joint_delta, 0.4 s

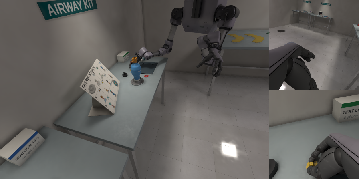R joints 8 9 92 -20 -68 109, 554 -409 21, 62 17 -77, 3 -98 -19, 2, tips 15 33 124, 21 55 126, 5 44 74, -11 40 66, -27 37 59. L joints 15 0 127 -25 -93 76, 518 341 243, 64 -19 -74, -28 -96 0, 96, tips 15 12 123, 26 -105 124, 5 -106 125, -16 -106 122, -40 -102 103. Torso joints 399. Base. Camera 1248 622 654, -45 -66 -60, -77 63 -12

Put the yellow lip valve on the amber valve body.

R514505553521444461499t501507498i499493498m500500495r500500496l500500497
